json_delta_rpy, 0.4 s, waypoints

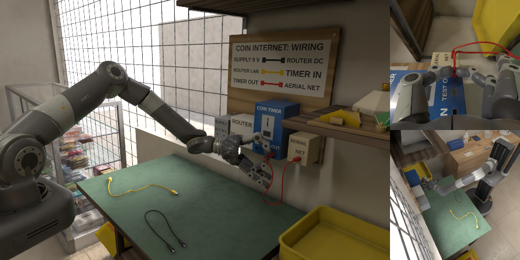R 716 -394 1033, 24 -97 -7, 0 7 -100, 5, tips 0 -17 158, 30 99 175, 0 12 159, -30 95 176. Camera -170 -693 1384, 79 55 -27, 58 -82 0

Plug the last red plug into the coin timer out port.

{"arm": {"position": {"x": 8.6, "y": -0.9, "z": 0.8}, "rotation": {"roll": 0.0, "pitch": 0.0, "yaw": 0.2}, "grip": 0.00, "thumb": {"thumb_x": 0.0, "thumb_y": 18.8, "thumb_z": -12.1}, "index": {"index_x": 0.0, "index_y": -0.2, "index_z": 0.1}, "middle": {"middle_x": 0.0, "middle_y": -28.2, "middle_z": -19.0}, "ring": {"ring_x": 0.0, "ring_y": -0.1, "ring_z": 0.1}}}
